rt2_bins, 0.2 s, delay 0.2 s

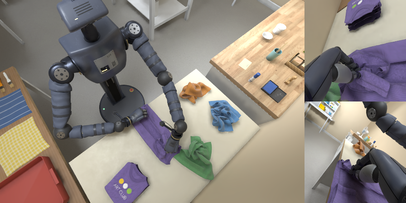R 392 37 829, 2 57 -82, 3 82 57, 0, tips 13 50 122, 22 48 125, 2 52 127, -13 47 122, -28 50 110. L 686 8 846, 0 -1 -100, -47 88 -1, 0, tips 15 -40 125, 21 -51 126, 5 -50 125, -12 -47 122, -28 -49 109. Base. Camera 684 -140 1839, -29 26 -92, 63 78 2

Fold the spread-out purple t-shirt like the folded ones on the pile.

0 127 125 129 128 128 128 255 128 128 128 128 128 128 128 128 128 128 128 128 128 128 128 128 127 127 129 129 128 255 128 128 128 128 128 128 128 128 128 128 128 128 128 128 128 128 128 128
